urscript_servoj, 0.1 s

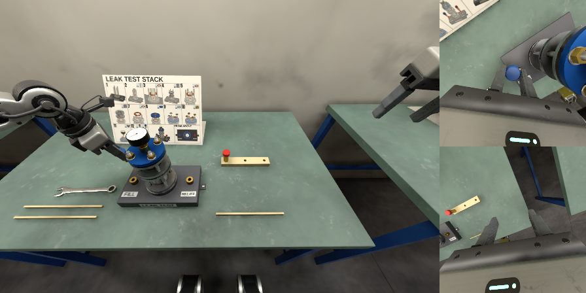R joints 118 79 -93 109 95 -103 -138, 394 -392 1120, 21 -4 -98, -20 -98 0, 64. L joints 87 75 -90 112 -90 72 -8, 428 312 957, 19 -18 -97, -70 -71 -1, 29. Torso joints 425. Base. Head 0 46. Camera 120 0 1299, 70 0 -72, 0 -100 0
servoj([2.0675, 1.3830, -1.6218, 1.9109, 1.6636, -1.7915, -2.4130]) # right
rq_move(106) # right
servoj([1.5177, 1.3118, -1.5792, 1.9498, -1.5747, 1.2582, -0.1464]) # left
rq_move(188) # left
set_torso([0.425])
set_base([0.000, 0.000, 0.0000])
set_head([-0.0015, 0.8001])

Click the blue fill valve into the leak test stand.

servoj([2.0669, 1.3822, -1.6224, 1.9106, 1.6626, -1.7910, -2.4128]) # right
servoj([1.4490, 1.3709, -1.6116, 2.0621, -1.6484, 1.1808, -0.0866]) # left
rq_move(255) # left
set_head([-0.0004, 0.8002])
